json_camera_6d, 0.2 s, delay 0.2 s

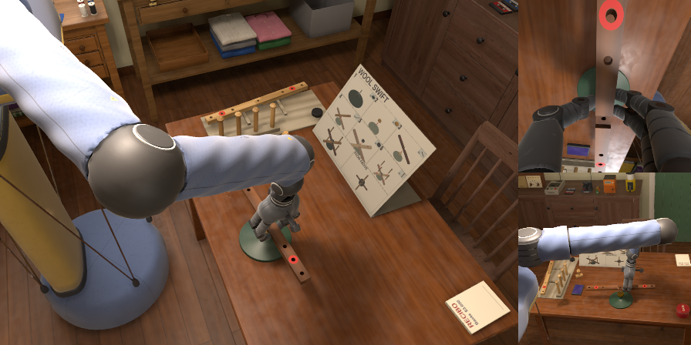R 38 153 1223, -10 52 85, -89 33 -31, 24, tips 0 -23 176, 15 23 178, -15 23 178. Base. Camera 1917, 1 -64 -77
{"arm": {"position": [0.038, 0.153, 1.223], "rotation": [0.443, 0.785, -0.433, -0.892, 0.334, -0.306], "gripper": 0.024, "thumb": [0.000, -0.023, 0.176], "index": [0.015, 0.023, 0.178], "middle": [-0.015, 0.023, 0.178]}, "base": [0.000, 0.000, 0.000]}

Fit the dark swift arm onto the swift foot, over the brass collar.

{"arm": {"position": [0.037, 0.156, 1.225], "rotation": [0.444, 0.783, -0.435, -0.892, 0.339, -0.301], "gripper": 0.009, "thumb": [0.000, 0.005, 0.163], "index": [0.015, 0.000, 0.169], "middle": [-0.015, 0.001, 0.170]}, "base": [0.000, 0.000, 0.000]}
